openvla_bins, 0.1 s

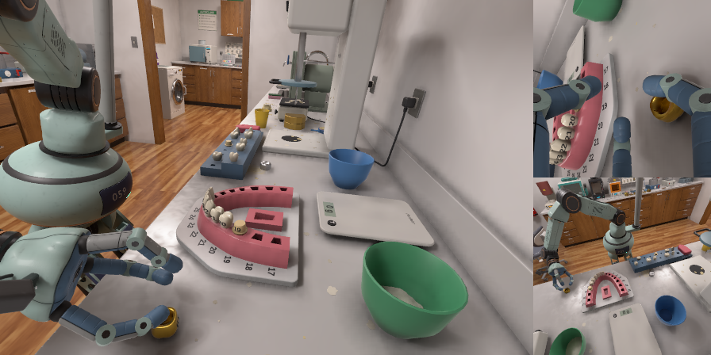R -126 130 317, 89 29 36, -40 87 29, 45, tips 0 -30 146, 26 15 147, -27 15 146. Base. Camera 326, 7 -90 -43

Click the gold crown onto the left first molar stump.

128 129 127 129 131 129 79 128 128 128 128 128 128 128 128 128 128 128 128
